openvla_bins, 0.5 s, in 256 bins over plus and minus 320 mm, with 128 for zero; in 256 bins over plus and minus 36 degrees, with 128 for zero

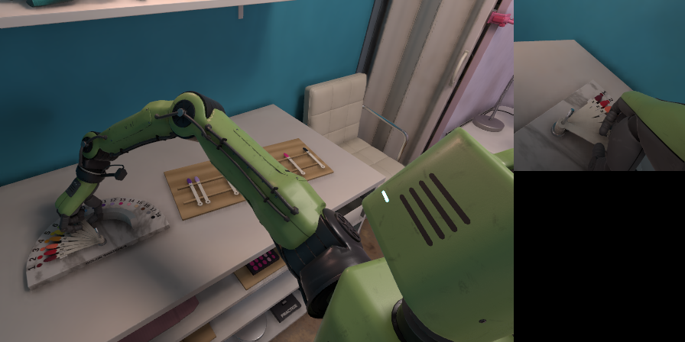R -443 144 771, -4 77 64, -69 44 -57, 6, tips 17 32 106, 18 62 108, 7 43 73, -10 40 66. Base. Camera 659, 4 -77 -64

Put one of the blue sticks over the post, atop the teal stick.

128 119 122 123 124 122 16 128 128 128 128 128 128 128 128 128 128 128 128 128 128 128
